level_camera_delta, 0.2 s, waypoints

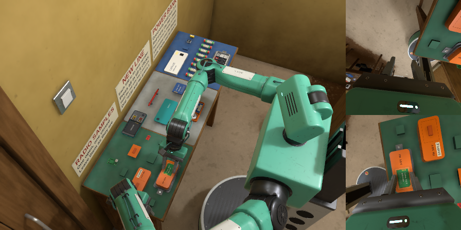R -13 1197 548, -16 91 -39, -92 0 39, 38. L -92 1160 318, 33 92 -18, 39 4 92, 46. Base. Camera 1240, 0 82 57, 100 0 0

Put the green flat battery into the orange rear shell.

R499487500503502501499 L500500500 B500500500
